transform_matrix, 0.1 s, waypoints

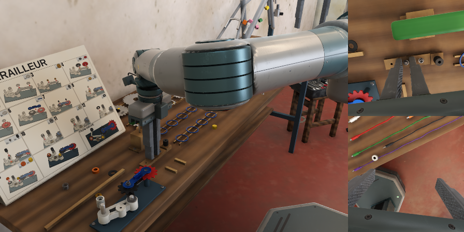R 326 -500 1009, 0 0 -100, -56 -83 0, 128. L 483 465 805, 0 0 -100, 0 -100 0, 15. Base. Camera 3 1075 1323, 49 -74 -46, -83 -56 0
right matrix: 0.825 -0.565 0.002 0.326 -0.565 -0.825 0.001 -0.500 0.001 -0.002 -1.000 1.009; gripper: 0.128
left matrix: 1.000 -0.002 -0.003 0.483 -0.002 -1.000 0.005 0.465 -0.003 -0.005 -1.000 0.805; gripper: 0.015
base: 0.000 0.000 0.000

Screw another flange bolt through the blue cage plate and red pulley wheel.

right matrix: 0.825 -0.565 0.002 0.326 -0.565 -0.825 0.001 -0.499 0.001 -0.002 -1.000 1.009
left gripper: 0.000
